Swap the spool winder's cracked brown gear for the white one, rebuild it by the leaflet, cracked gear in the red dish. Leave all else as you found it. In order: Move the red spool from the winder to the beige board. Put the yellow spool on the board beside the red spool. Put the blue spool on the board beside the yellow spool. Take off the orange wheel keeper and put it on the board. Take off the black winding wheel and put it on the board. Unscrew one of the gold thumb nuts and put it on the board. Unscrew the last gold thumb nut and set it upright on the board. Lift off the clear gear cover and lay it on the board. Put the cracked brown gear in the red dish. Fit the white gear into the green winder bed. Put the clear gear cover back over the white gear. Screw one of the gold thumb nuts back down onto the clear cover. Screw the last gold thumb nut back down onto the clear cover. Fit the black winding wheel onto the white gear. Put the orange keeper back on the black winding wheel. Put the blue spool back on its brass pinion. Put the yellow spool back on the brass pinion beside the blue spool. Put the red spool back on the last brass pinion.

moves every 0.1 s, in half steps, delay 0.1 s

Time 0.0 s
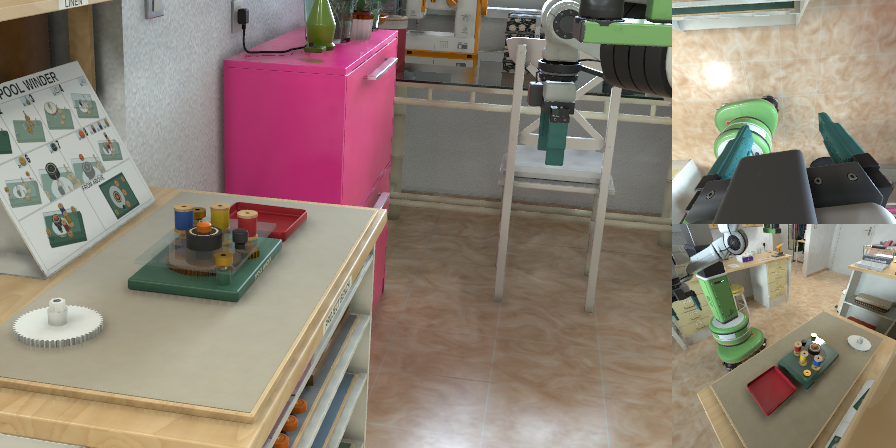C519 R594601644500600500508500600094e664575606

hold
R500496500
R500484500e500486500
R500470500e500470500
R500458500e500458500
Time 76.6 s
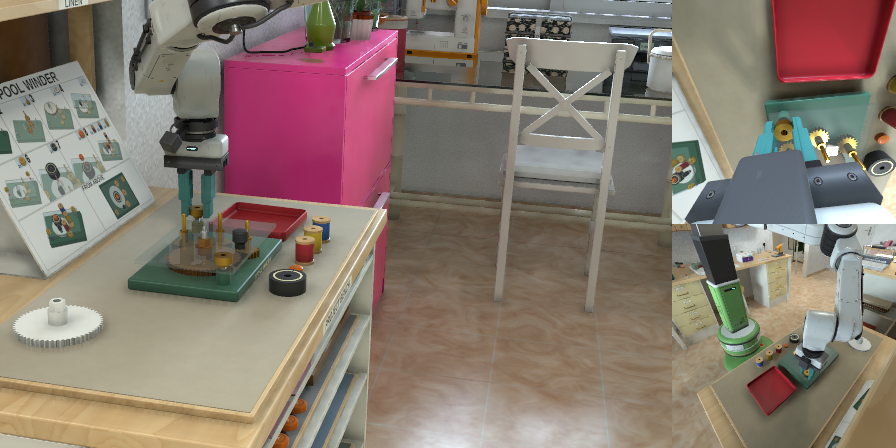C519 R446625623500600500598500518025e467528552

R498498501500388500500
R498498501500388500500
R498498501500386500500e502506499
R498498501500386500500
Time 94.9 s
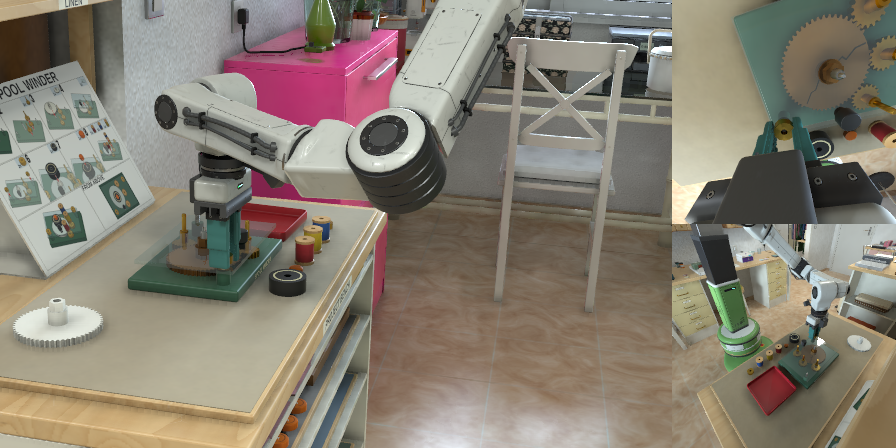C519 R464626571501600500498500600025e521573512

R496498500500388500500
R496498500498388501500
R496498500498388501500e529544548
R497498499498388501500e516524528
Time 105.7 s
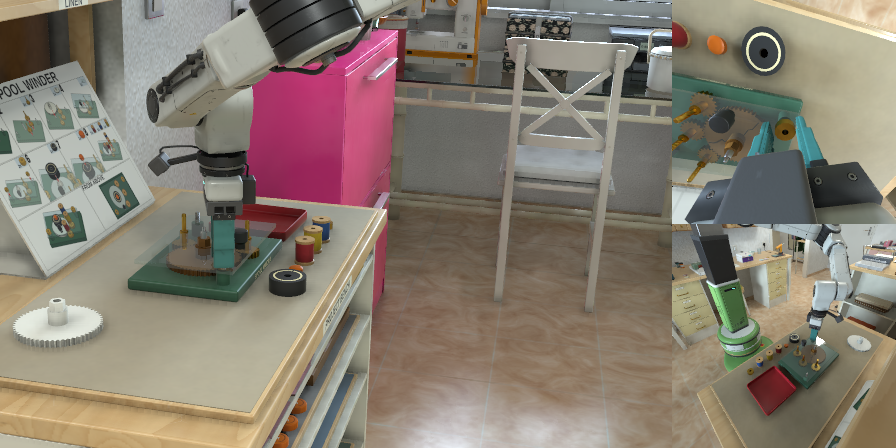C519 R463625571500600499487499401034e491526505

R500500500502606499500
R500498500500566500500
R500500500500524500500
R500500500
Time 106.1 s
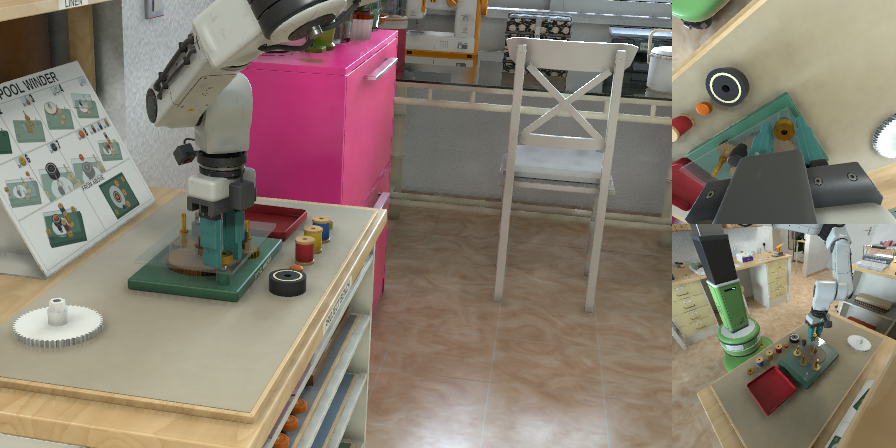C519 R463625571500600500441500419034e489522506

R500500500500500500466
hold
hold
hold
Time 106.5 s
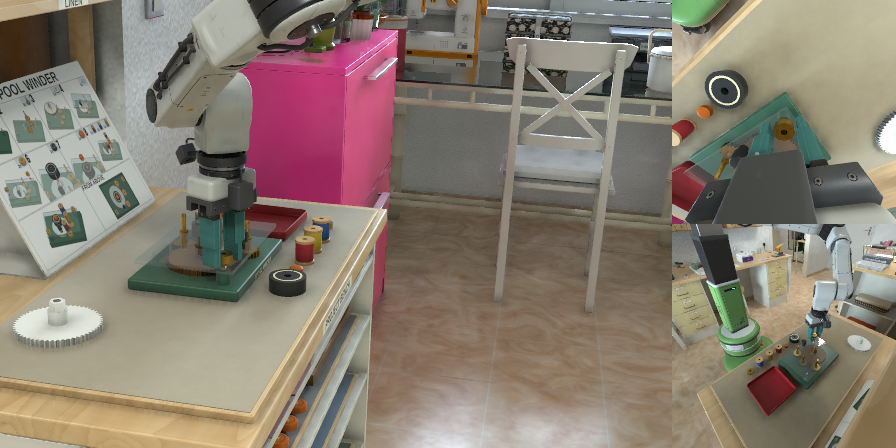C519 R463626571500600500440500420034e489522506

hold
hold
R500498500500492500500
R500498500500454500500e505508497
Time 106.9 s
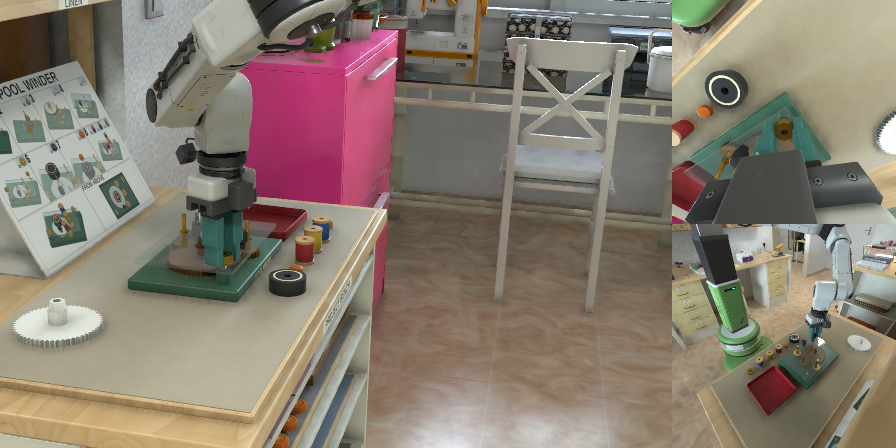C519 R463625571500600500442500418025e489523506

R500498500500412500500
R500498500500392500500
R500498500500388500500
R501498502500386500500e520530490
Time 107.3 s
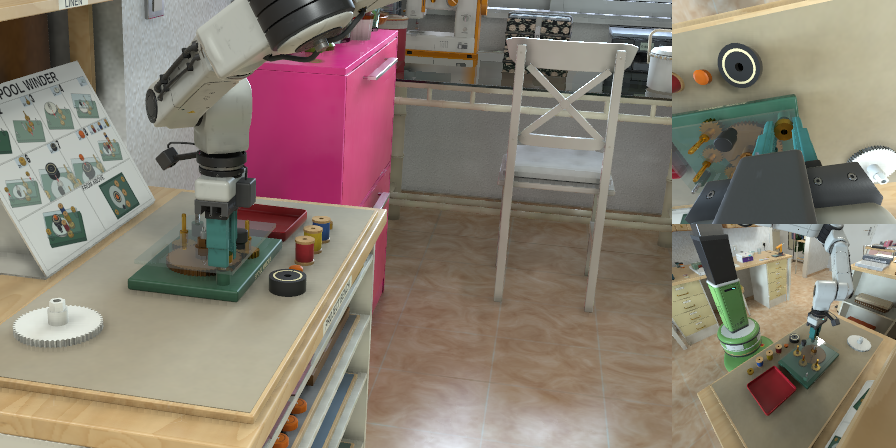C519 R463625571500600500501500400025e493529504

R501498502500386500500
R501498502500388500500
R501498502500388500500
R501498502500388500500
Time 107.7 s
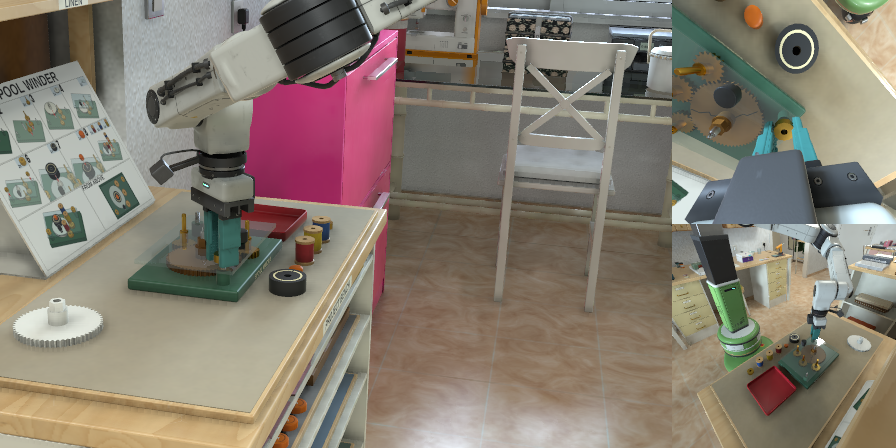C519 R463625570500600500575500434025e498536502

R499498503500388500500
R499498503500386500500e524542501
R499498503500386500500
R498498504500388500500
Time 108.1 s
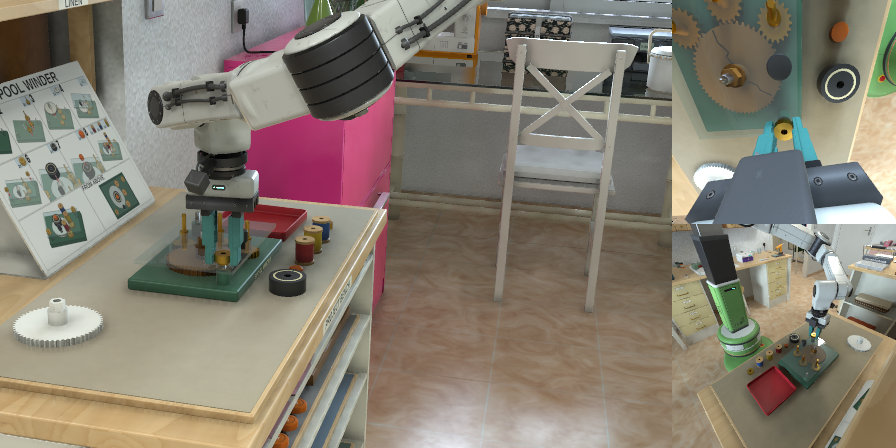C519 R463625570500600500599500512025e504546502

R498498504500388500500
R498498504500386500500
R497498502500386500500e530548514
R497498502500388500500
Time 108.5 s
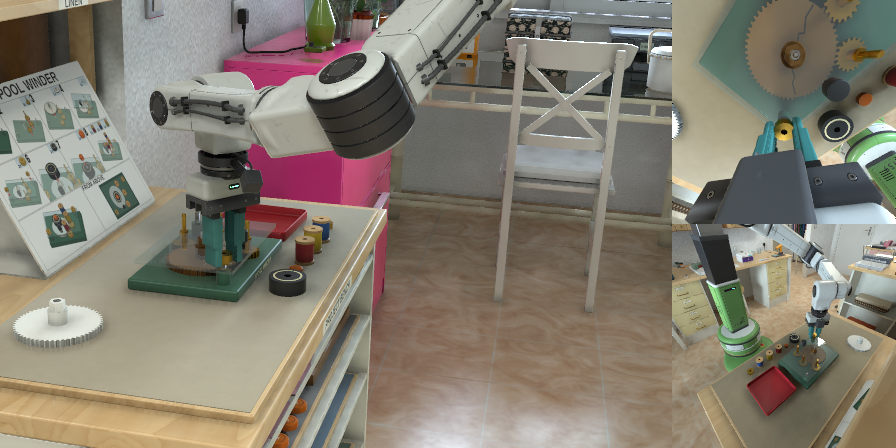C519 R464625571500600500549500587025e511557504

R497498502500388500500
R497498502500388500500
R496498500500388500500e532552527
R496498500498386501500
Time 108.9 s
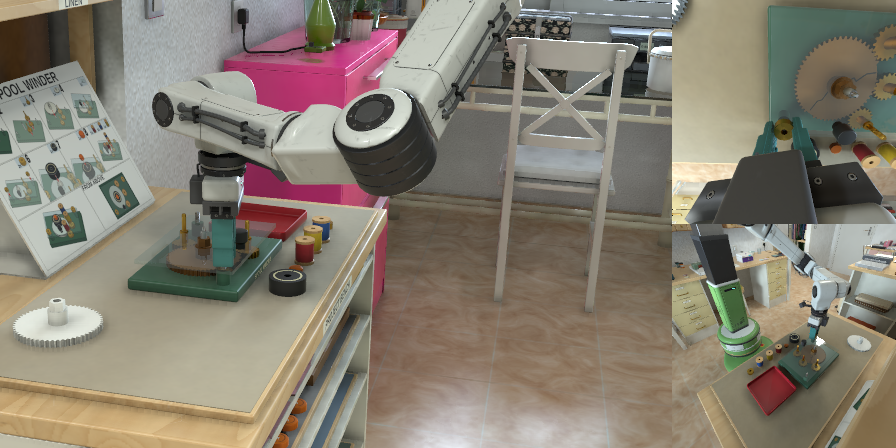C519 R464625571501600500478500598025e518568509

R496498500498386501500
R497498499498388501500e533552540
R497498499498388501500
R497498499498386501500e532550549
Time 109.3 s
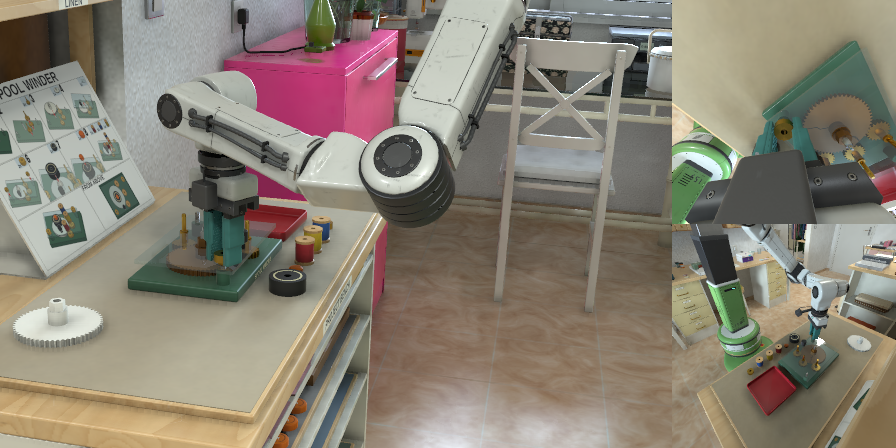C519 R463625571500600500413500549025e526580518

R499498498500394500510
R499500498500434500509
R499500498498476501500
hold
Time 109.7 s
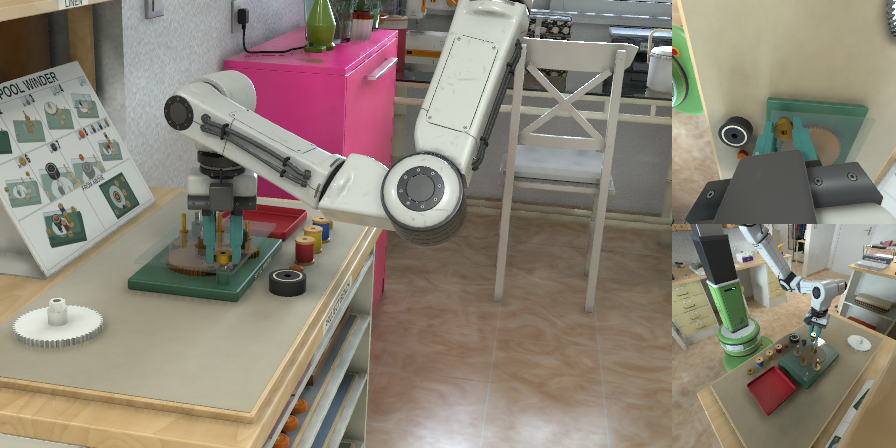C519 R463625571500600500400500490034e530586525

hold
hold
hold
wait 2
R500498500500546500500
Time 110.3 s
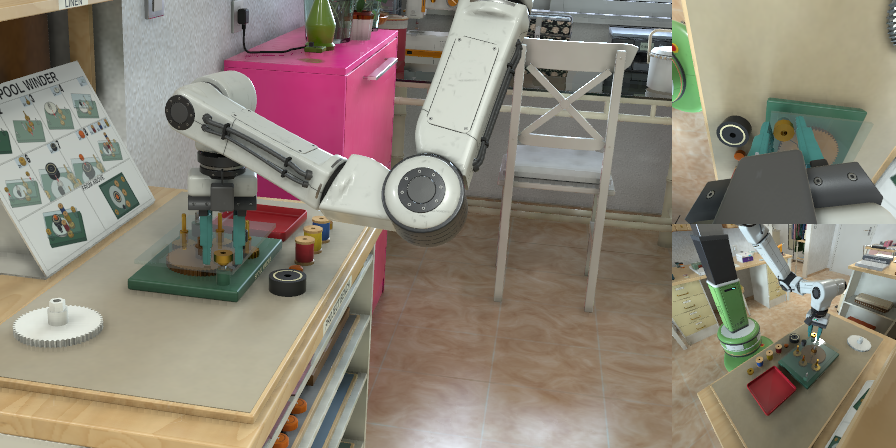C519 R463625571500600500400500490034e530586525

R500498500500592500500e472456449
R499498498500612500500
R500500500502612499500
R500500500502612499500e463446455
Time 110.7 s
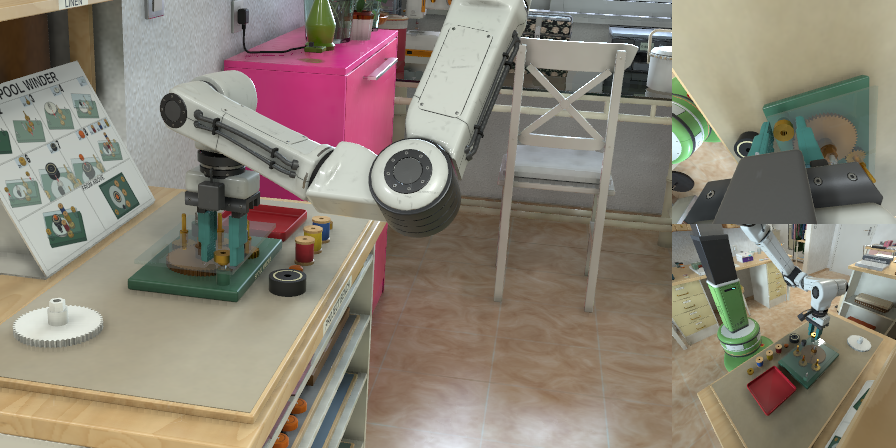C519 R463625571500600500421500561034e523576515

R500498500500612500500
R502498499500612500500
R500498500500612500500
R500500500500612500500e464442473
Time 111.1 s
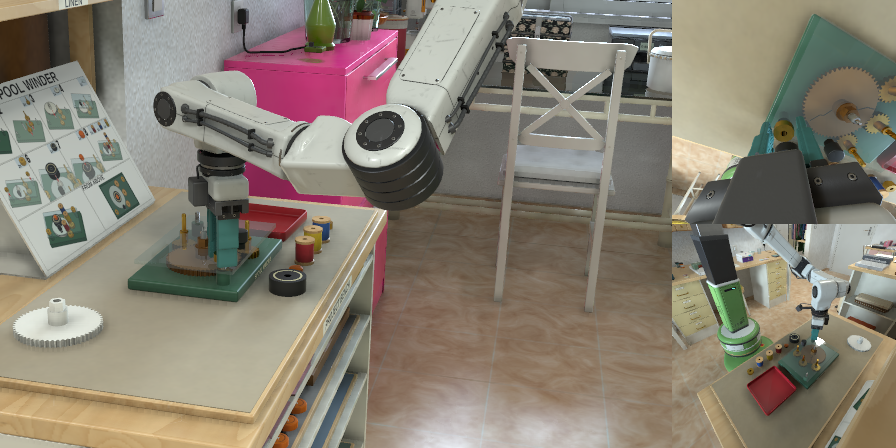C519 R463625571500600500482500598034e516564507

R500500500502612499500
R500498500502612499500
R500498500500612500500
R500498500500612500500e466446488
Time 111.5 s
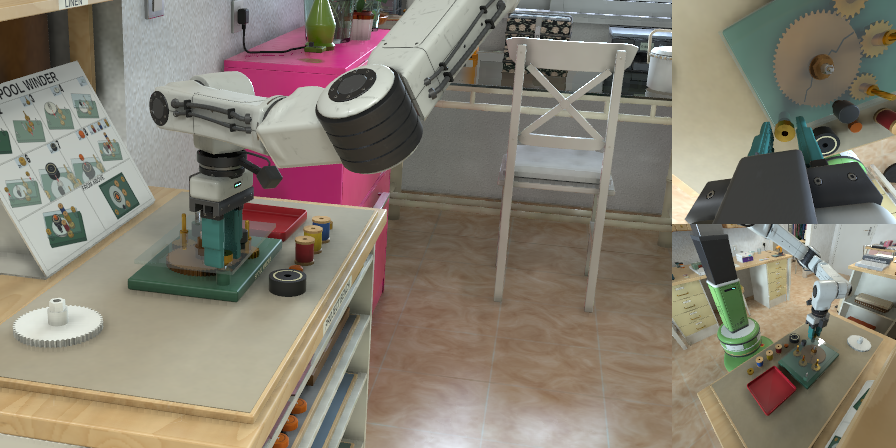C519 R463625571500600500561500579034e508553503

R500500500500612500500
R500500500500612500500
R500498500502612499500
R500498500500612500500
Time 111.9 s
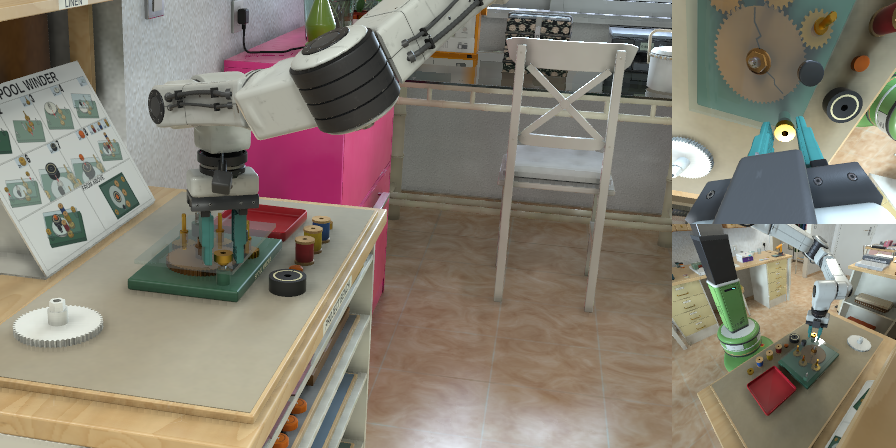C519 R463625571500600500600500498034e502542502

R500500500500614500500e471454502
R501500502500614500500
R500498500500612500500
R500498500502612499500
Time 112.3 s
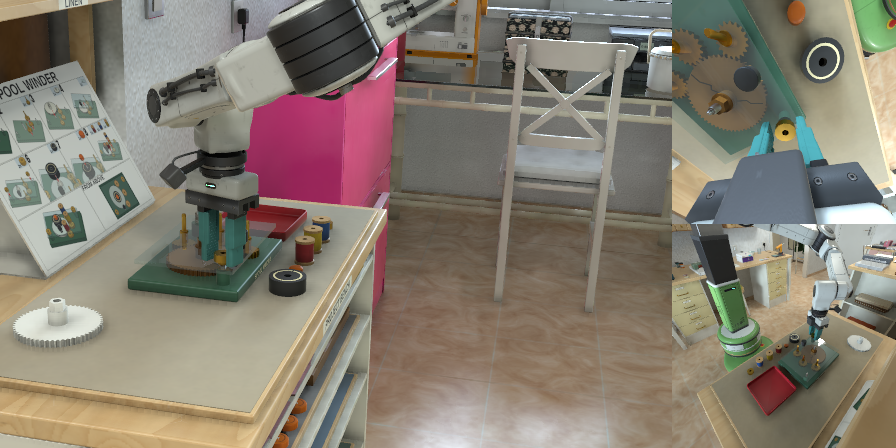C519 R463625571500600500572500431034e496533503

R500498500502612499500e477460508
R502500499500612500500
R500498500500612500500
R500498500500612500500
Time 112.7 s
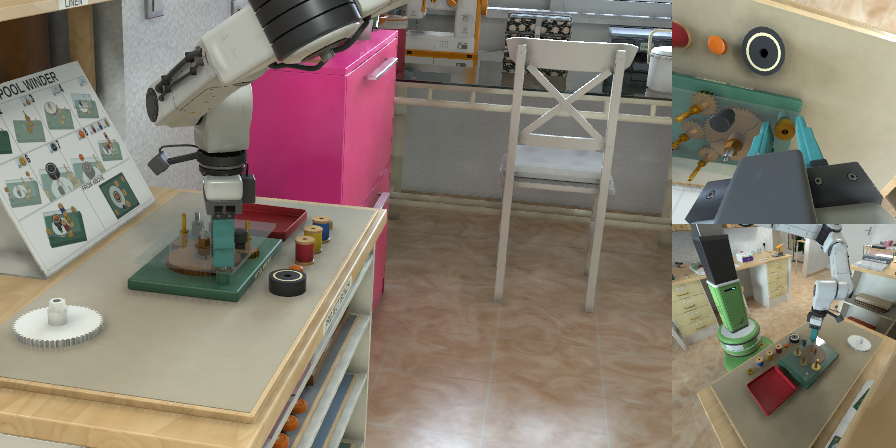C519 R463625571500600500487500401034e491526505

R500500500500606500500e480468513
R501500502502566499500
R500500500502524499500
R500498500500504500500
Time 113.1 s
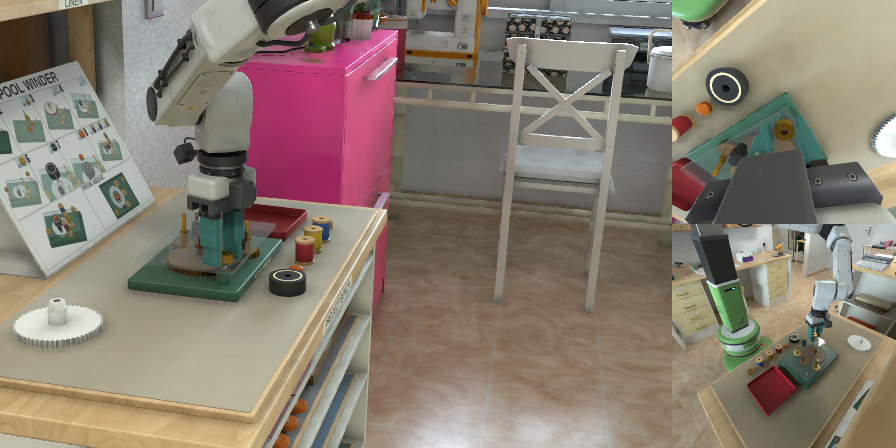C519 R463625571500600500441500419034e488521507

R500498500500500500466
hold
hold
hold
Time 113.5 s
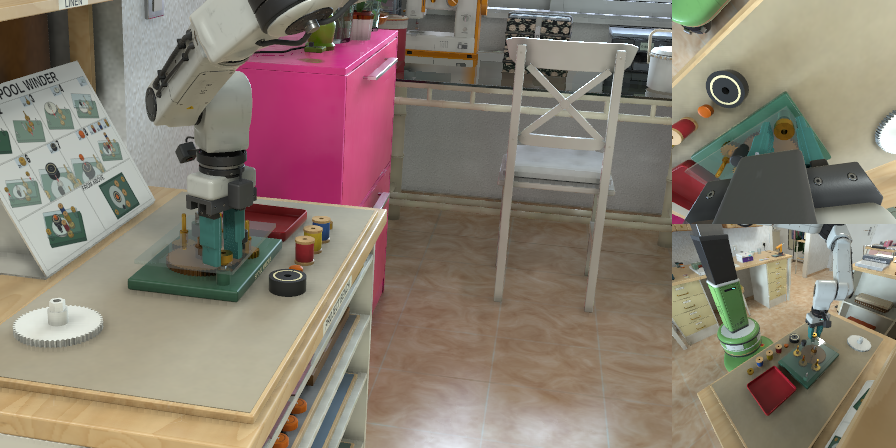C519 R463625571500600500441500420032e489521506

hold
hold
R500500500500492500500
R500500500500454500500
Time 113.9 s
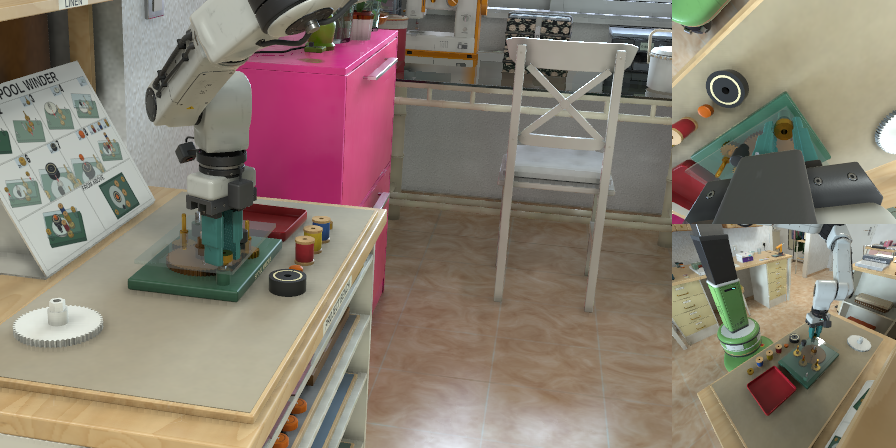C519 R463625571500600500441500419026e489521506

R500500500500412500500
R502500499500392500500
R502500499500388500500e520530490
R501500502500386500500
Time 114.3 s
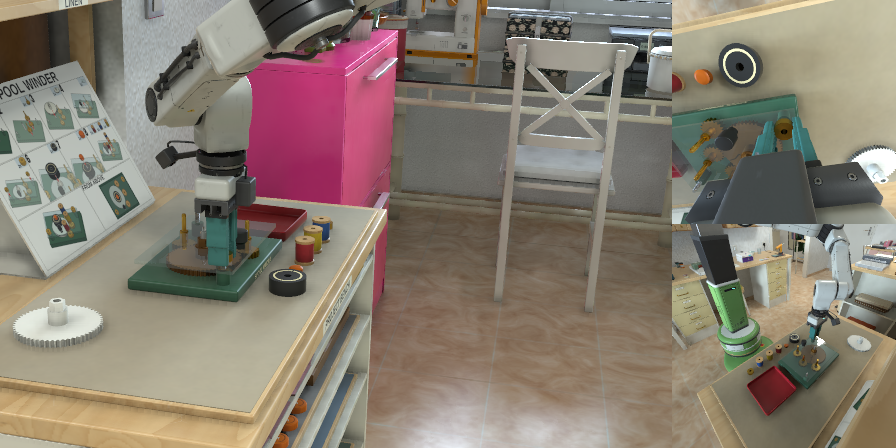C519 R463625571500600500511500401025e493527504

R501500502500386500500
R501500502500388500500
R501500502500388500500
R501500502500388500500e522540498
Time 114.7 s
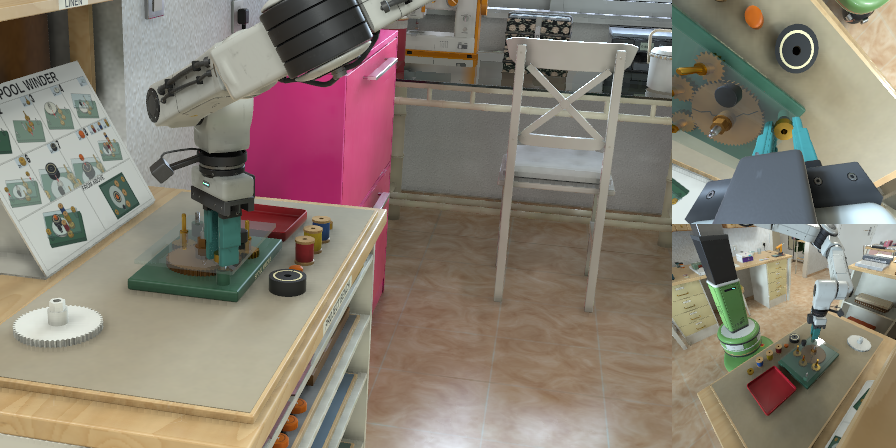C519 R463625570500600500581500442025e498536502

R499500503500388500500
R499500503500386500500
R499500503500386500500
R498500504500388500500e525544505
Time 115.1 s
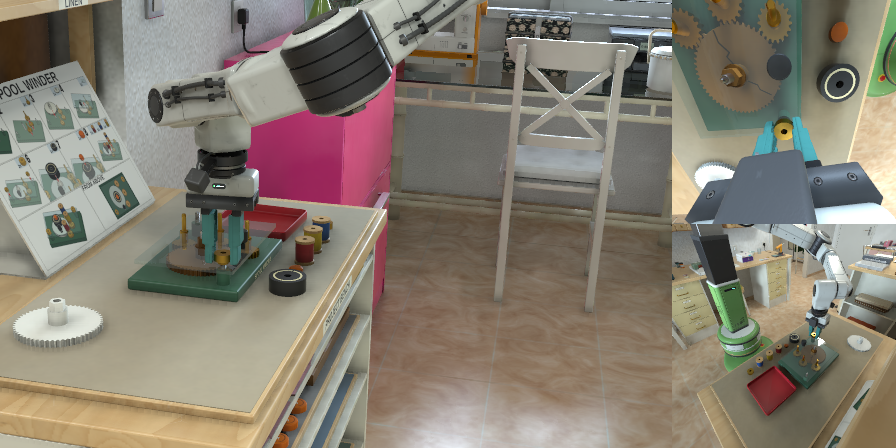C519 R463625570500600500599500512025e504545502

R498500504500388500500
R498500504500388500500
R497500502501386502500
R497500502501386502500e530550514
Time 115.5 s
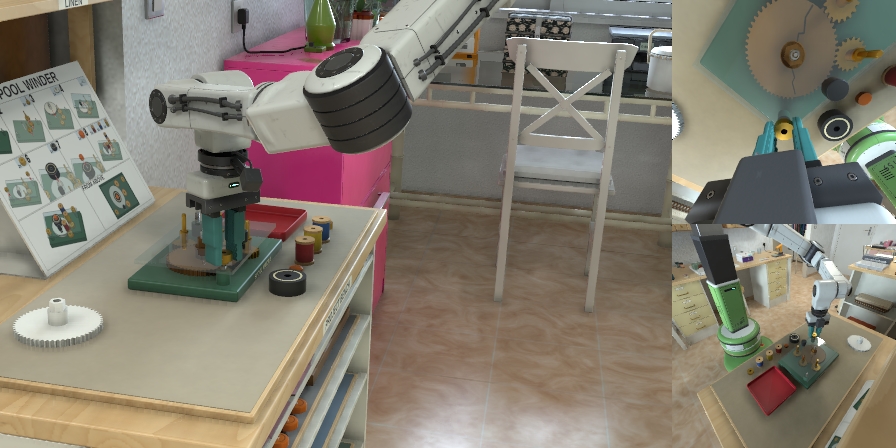C519 R464625571500600500549500587025e510556504

R497500502501388502500
R497500502501388502500
R496500500501388502500
R496500500498388501500
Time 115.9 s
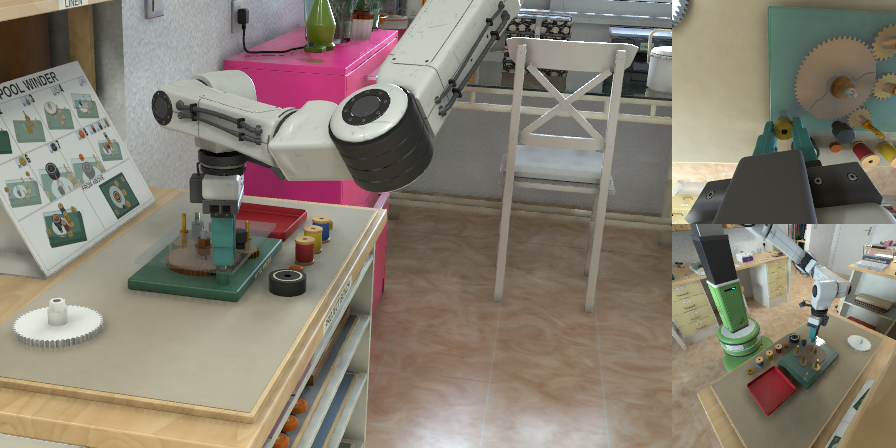C519 R464625571501600500478500598025e518567508

R496500500498386501500e533552536
R497500499498386501500
R497500499498386501500
R497500499500388500500e533550548
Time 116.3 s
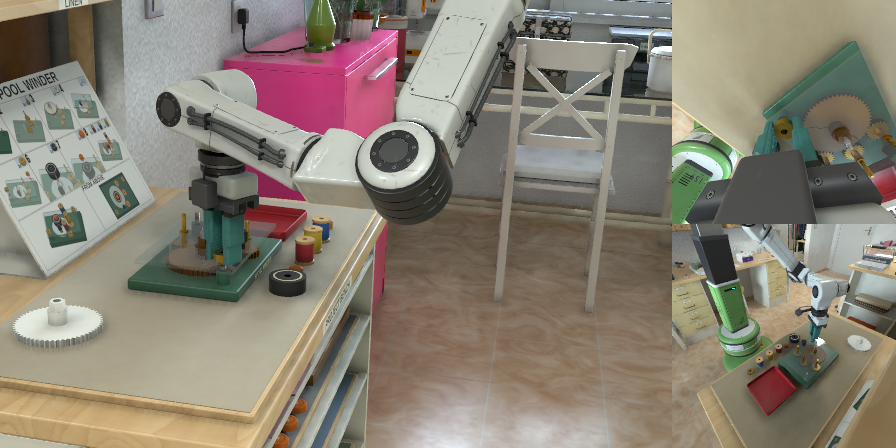C519 R463625571500600500413500549025e525579517

R499500498500396500510
R499500498500434500509
R499500498500474500500
hold
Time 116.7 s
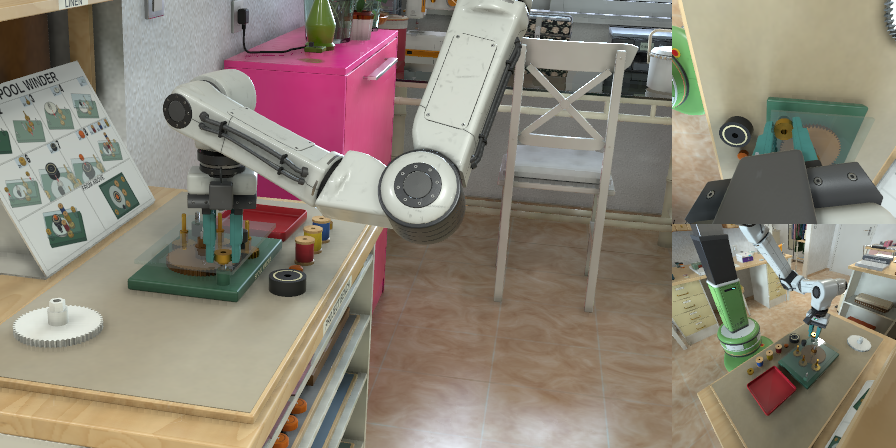C519 R463625571500600500401500490033e529585524

hold
hold
hold
hold
R500500500500544500500e485478474
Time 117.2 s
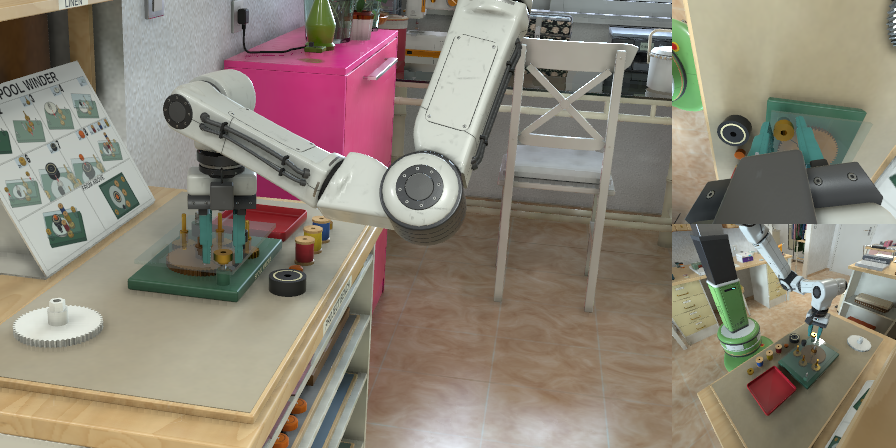C519 R463625571500600500401500490034e529585524

R500500500500588500500
R502498499500604500500
R500498500500606500500e468450451
R500500500500606500500
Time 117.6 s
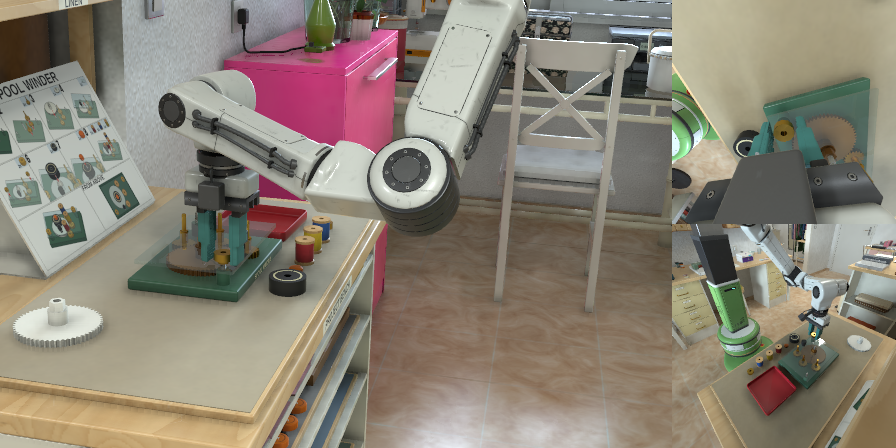C519 R463625571500600500413500549034e523576514

R500500500502606499500
R500498500502604499500e468448466
R500498500500604500500
R500500500501604502500
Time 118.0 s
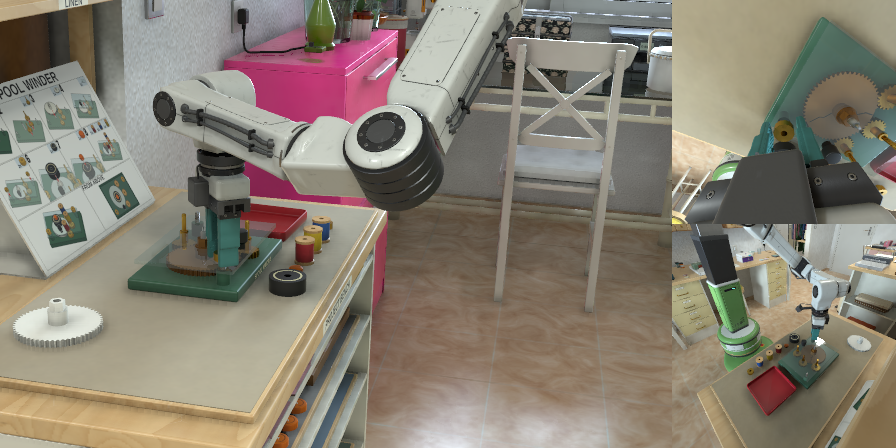C519 R463625571500600499482501598034e516564507

R500500500502606499500e469448477
R500498500500606500500
R500498500500606500500
R501498502500604500500
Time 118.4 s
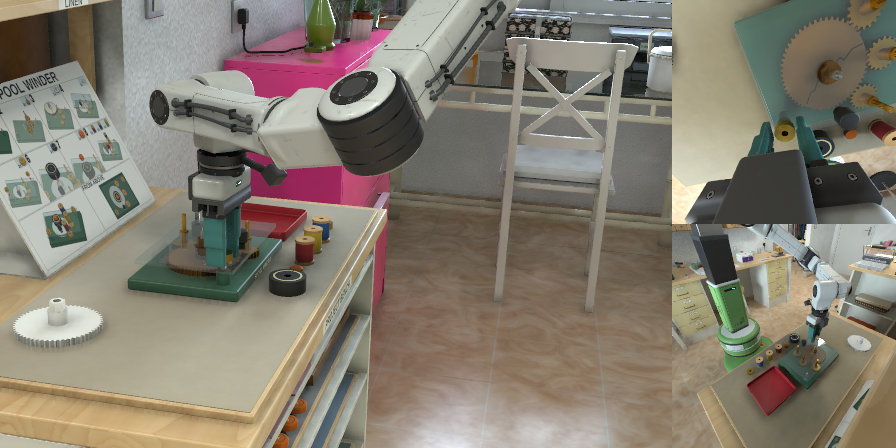C519 R463625571500600500549500587034e509554503

R500500500500604500500e469450489
R500500500502606499500
R500498500502606499500
R500498500500604500500
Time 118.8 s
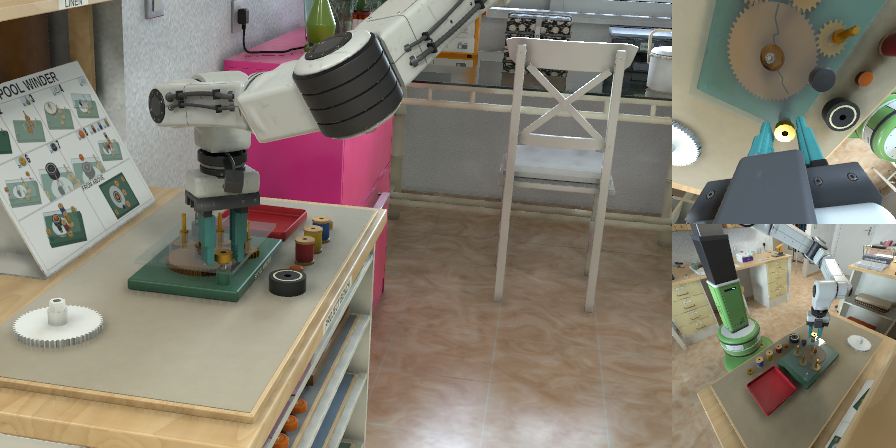C519 R463625571500600500596500527034e503544502

R500500500500604500500
R500500500500606500500e473456503
R500498500500598500500
R500498500500562500500
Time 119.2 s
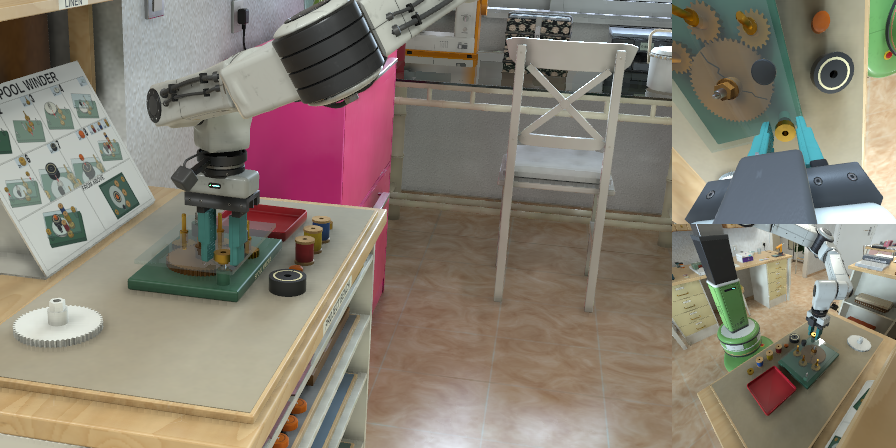C519 R463625571500600500583500445034e497535502

hold
hold
R500500500500500500466
hold
hold
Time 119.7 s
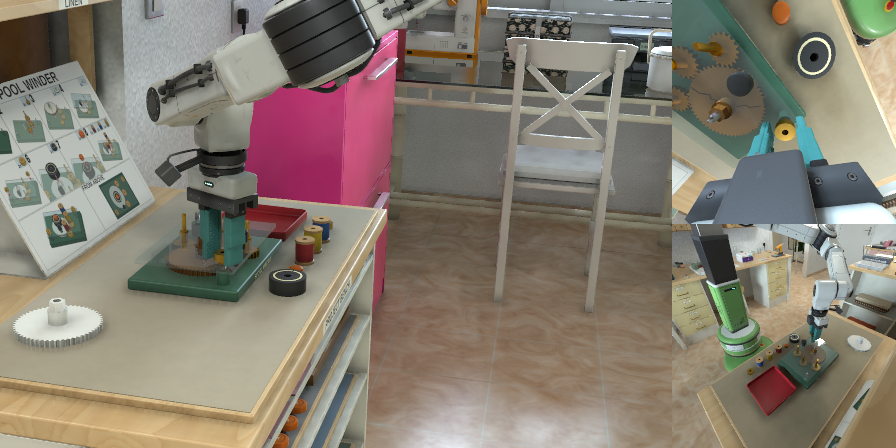C519 R463625571500600500577500437034e497534503

hold
hold
hold
R498498501501492502500
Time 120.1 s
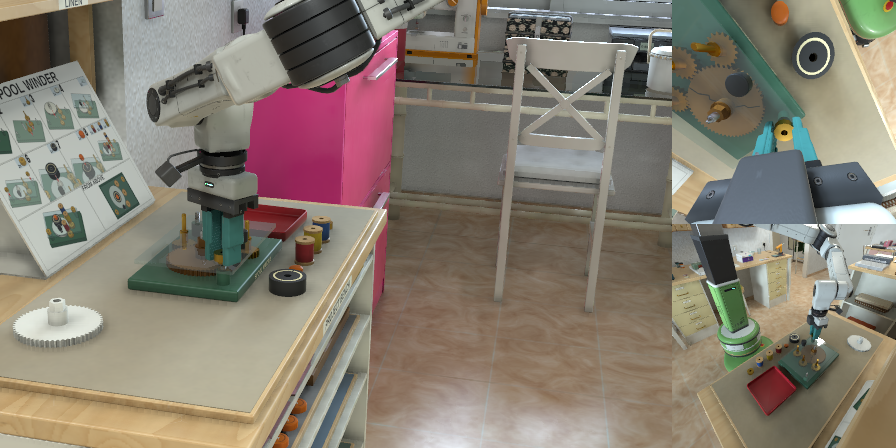C519 R463625571500600499577499437025e497534503

R498498501501458502500
R498498501501420502500
R498498501501400502500e521532496
R498498501501396502500
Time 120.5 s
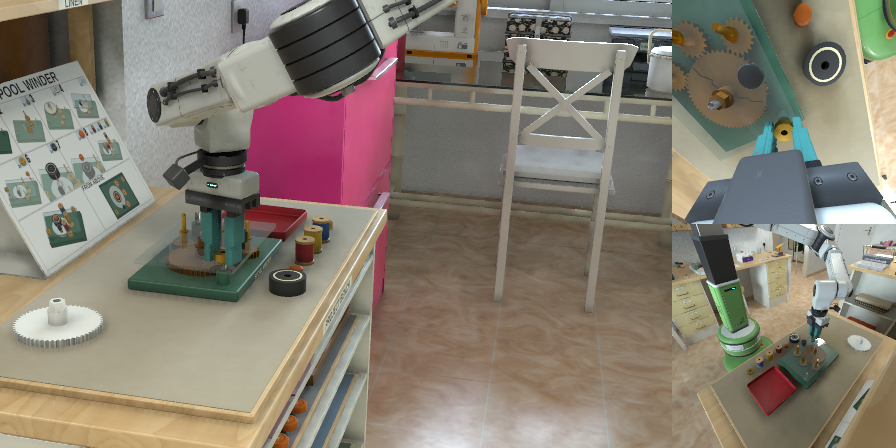C519 R463625571500600500596500471025e500539502

R498498501501396502500
R498498501500394500500
R498498501500394500500
R498498501498396501500
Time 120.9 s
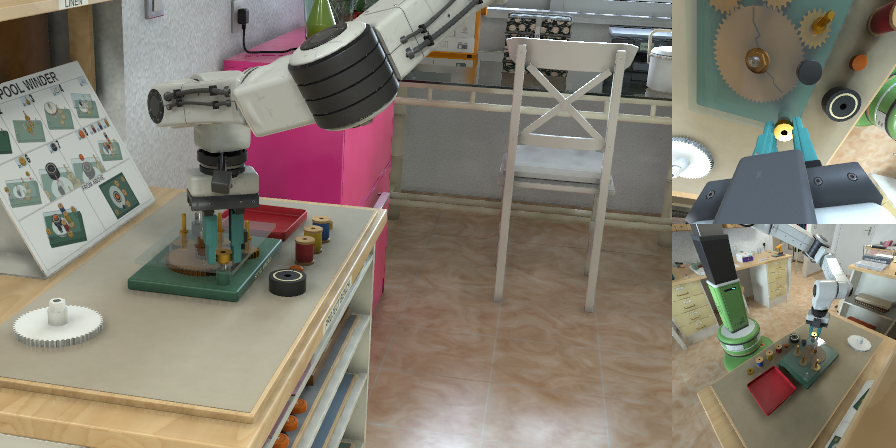C519 R463625571500600500584500555025e506549502

R498498501498396501500e527544509
R498498501500396500500
R498498501500396500500
R498498501498396501500e528546518
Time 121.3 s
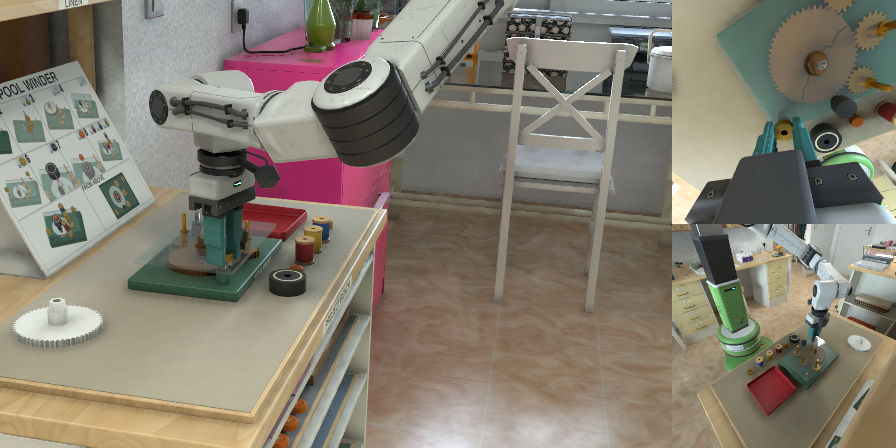C519 R463625571500600500522500598025e512559505

R498498501498396501500
R498498501500396500500
R498498501500396500500e530548528
R498498501500396500500
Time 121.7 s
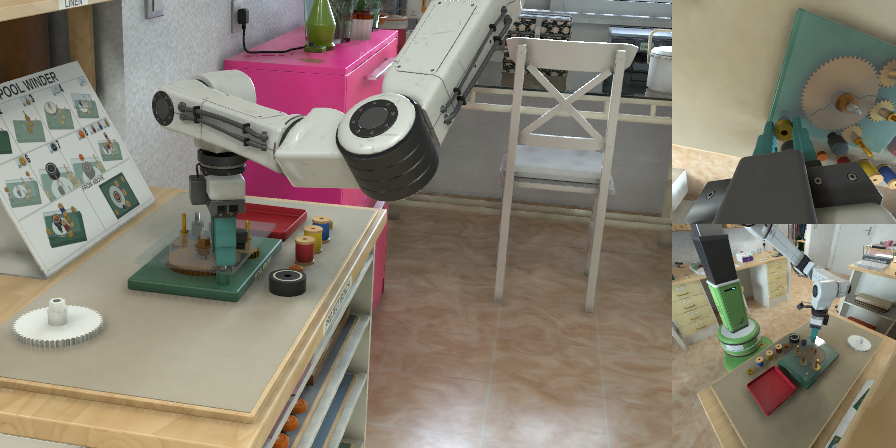C519 R463625571500600500457500590025e519569510

R498498501500396500500
R498496501500402500500e526544536
R500494500500438500500
R500492500500476500500e496498498
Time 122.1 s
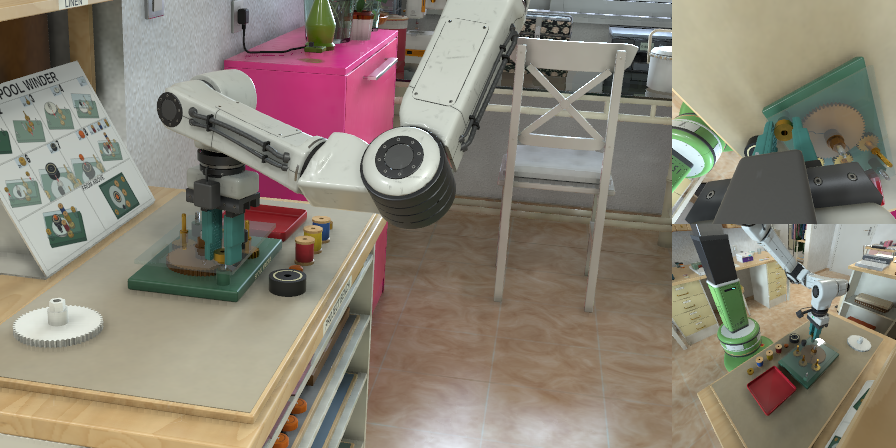C519 R463624571500600501408500540025e524578516

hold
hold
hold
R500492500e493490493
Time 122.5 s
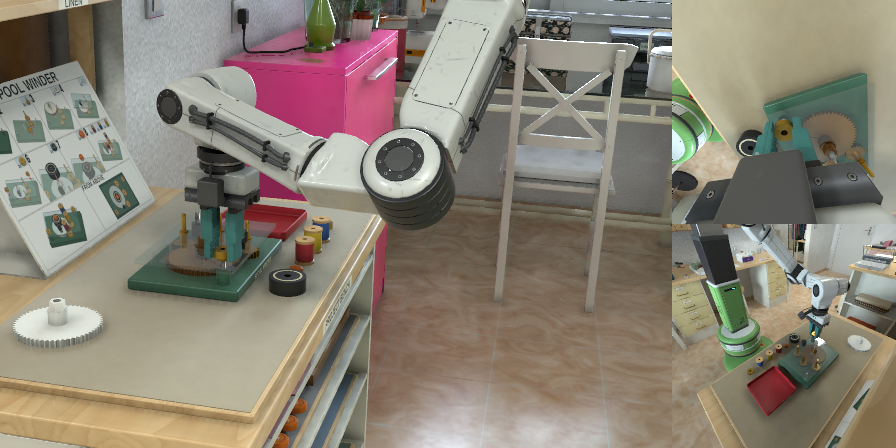C519 R463624571500600500406500535025e524576515

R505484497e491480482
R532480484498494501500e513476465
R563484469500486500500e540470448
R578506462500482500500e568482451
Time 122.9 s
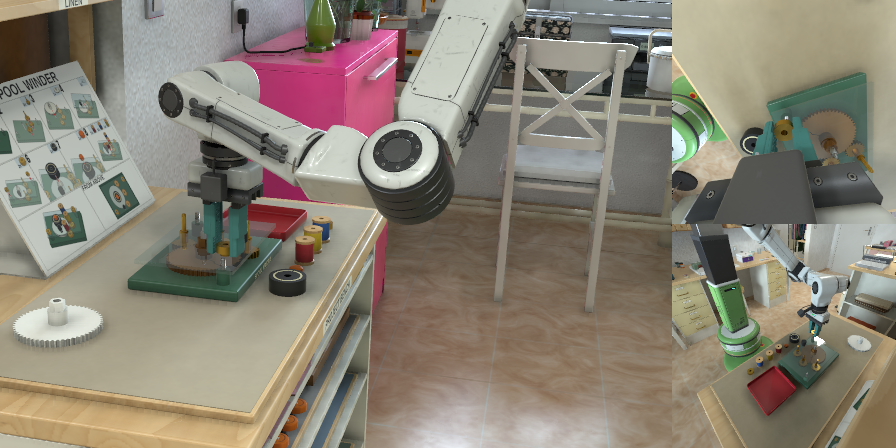C519 R468621569499600500405499532026e527571508

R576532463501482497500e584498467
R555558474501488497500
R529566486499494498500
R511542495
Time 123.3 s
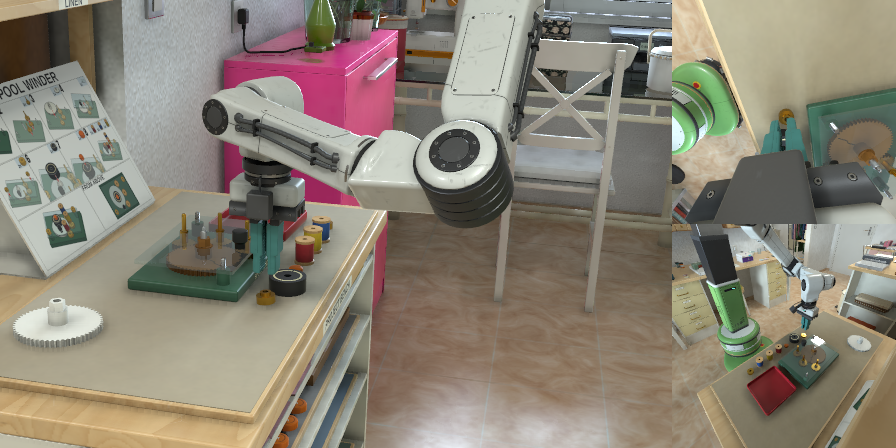C519 R481629562500600500402500522001e541573504

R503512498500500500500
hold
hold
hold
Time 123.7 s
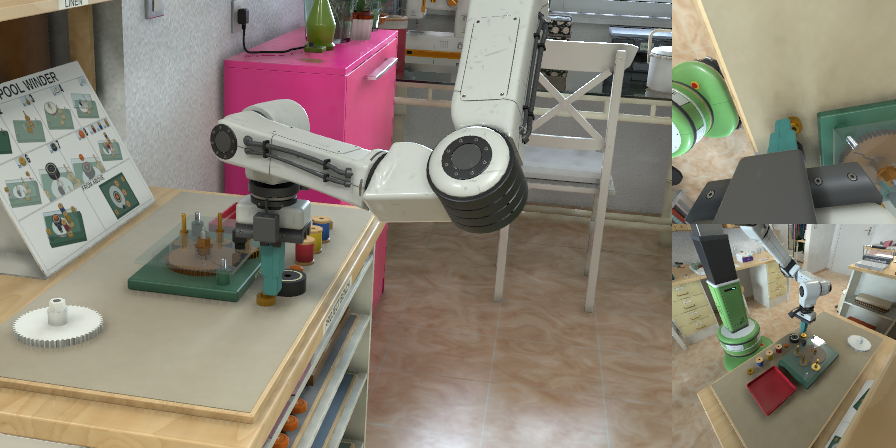C519 R482633561500600500402500522000e542573504

R499498503511500498539
R499496506521500496500
R499496506527500494500
R499496506531500492500
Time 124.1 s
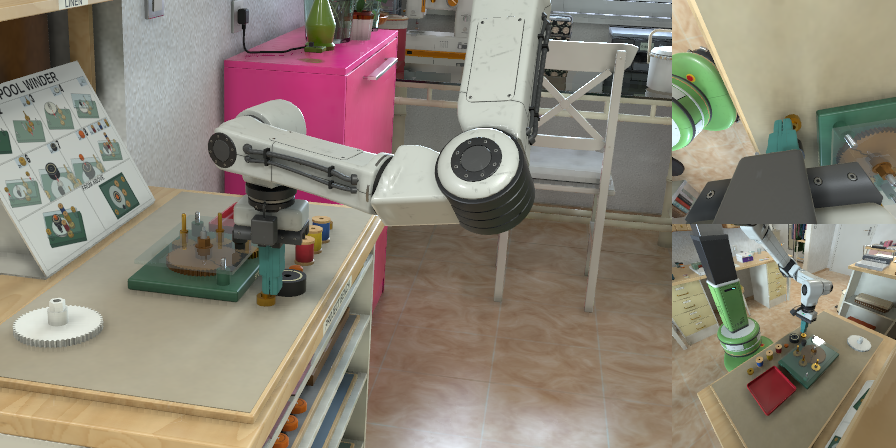C519 R482632562504599515402500522014e545573504

R499496506533500493500
R498494508533500493500
R497494507533500493500
R497496507534500494500
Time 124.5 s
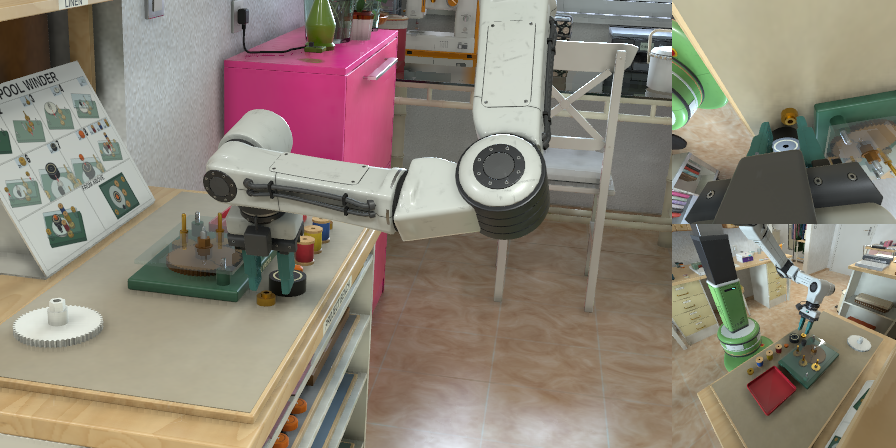C519 R481631564509592539402500522039e550576505

R497496507534498494500
R497494507533498493500
R498494504533500493500
R498496504533500493500
